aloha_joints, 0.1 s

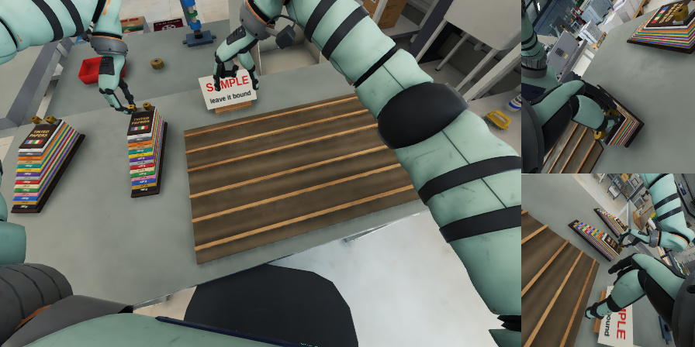R joints 98 11 -39 54 -124 103 107, 545 132 152, 0 0 -100, -16 99 0, 50, tips 13 -3 104, 12 82 105, 5 36 62. L joints 107 67 -109 57 -117 150 -52, 517 423 91, 0 -1 -100, 100 7 0, 9, tips 13 -28 104, 20 -49 104, 6 -51 105. Torso joints 176. Base. Head 9 49. Camera 179 14 424, 48 10 -87, 15 -99 -3
[1.867, 1.166, -1.904, 0.986, -2.033, 2.611, -0.903, 0.11, 0.013, -0.028, 0.104, 0.020, -0.049, 0.104, 0.006, -0.051, 0.105, 1.705, 0.191, -0.682, 0.943, -2.173, 1.792, 1.872, 0.62, 0.013, -0.003, 0.104, 0.012, 0.082, 0.105, 0.005, 0.036, 0.062, 0.176, 0.000, 0.000, 0.000, 0.151, 0.849]

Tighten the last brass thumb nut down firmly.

[1.947, 1.173, -1.979, 1.158, -2.114, 2.498, -1.097, 0.00, 0.011, -0.044, 0.098, 0.019, -0.046, 0.103, 0.005, -0.042, 0.101, 1.705, 0.191, -0.682, 0.946, -2.174, 1.792, 1.874, 0.62, 0.012, -0.003, 0.104, 0.012, 0.081, 0.105, 0.005, 0.037, 0.062, 0.176, 0.000, 0.000, 0.000, 0.151, 0.849]
